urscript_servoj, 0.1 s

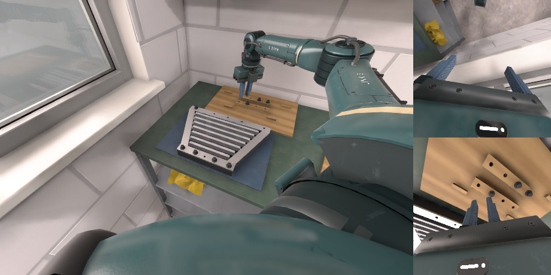R joints 93 61 -101 56 -84 83 9, 512 -543 84, 1 0 -100, -27 -96 0, 20. L joints 134 48 -108 105 122 -98 55, 398 213 311, 0 0 -100, 0 100 0, 110. Torso joints 395. Base. Head -35 47. Camera 94 -46 473, 56 -39 -73, -57 -82 0
servoj([1.6158, 1.0684, -1.7611, 0.9692, -1.4688, 1.4535, 0.1639]) # right
rq_move(208) # right
servoj([2.3359, 0.8358, -1.8861, 1.8397, 2.1219, -1.7023, 0.9598]) # left
rq_move(0) # left
set_torso([0.395])
set_base([0.000, 0.000, 0.0000])
set_head([-0.6116, 0.8200])

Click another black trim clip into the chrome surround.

servoj([1.6095, 1.0895, -1.7558, 0.9254, -1.4692, 1.4560, 0.0995]) # right
set_base([0.000, 0.000, 0.0001])
